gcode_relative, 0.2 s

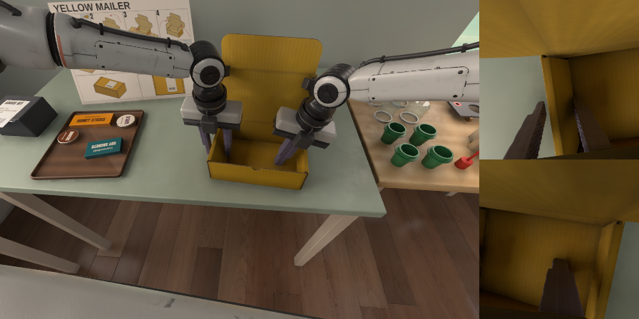R 510 -46 16, 7 24 -97, 1 -97 -24, 0. L 509 124 30, 7 0 -100, 0 -100 0, 42. Base. Head 8 53. Camera 142 10 483, 60 9 -79, 15 -99 0

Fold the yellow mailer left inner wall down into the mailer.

T1 G91 G1 X0.0 Y0.0 Z0.0 A0.0 B0.0 C0.0 S0.1
T2 G91 G1 X-0.2 Y0.7 Z0.1 A-0.1 B0.4 C0.0 S13.0
